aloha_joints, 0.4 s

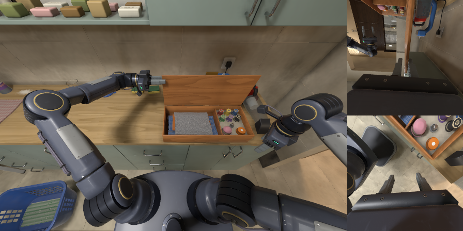R joints 119 41 135 119 -46 100 -25, 242 -363 202, 0 0 -100, 71 -70 0, 60. L joints 26 45 37 78 48 70 69, 556 53 286, 1 -100 0, 100 1 3, 16. Torso joints 506. Base. Head 0 53. Camera 47 -1 651, 61 0 -80, 0 -100 0
[0.462, 0.794, 0.649, 1.355, 0.842, 1.215, 1.211, 0.14, 2.077, 0.717, 2.363, 2.069, -0.805, 1.748, -0.431, 0.55, 0.506, 0.000, 0.000, 0.000, 0.001, 0.919]

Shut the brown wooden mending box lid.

[0.545, 0.728, 0.706, 1.519, 0.863, 1.167, 0.966, 0.14, 2.076, 0.716, 2.363, 2.069, -0.805, 1.748, -0.431, 0.55, 0.505, 0.000, 0.000, 0.000, 0.002, 0.919]
